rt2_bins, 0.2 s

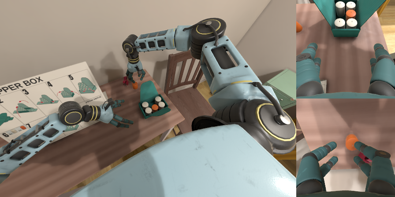R 555 -190 82, 0 -1 -100, 6 100 -1, 35, tips 19 -26 131, 19 25 131, -19 26 131, -19 -26 131. L 358 -29 86, -4 -72 -70, -100 6 0, 112, tips 18 67 132, 19 -66 131, -19 -66 131, -19 66 131. Base. Head -29 57. Camera 115 -34 555, 47 -26 -84, -48 -88 0

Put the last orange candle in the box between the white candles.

0 128 130 128 128 128 128 174 128 128 128 128 128 128 128 128 128 128 128 128 128 128 128 128 128 128 0 128 128 128 128 128 128 128 128 128 128 128 128 128 128 128 128 128
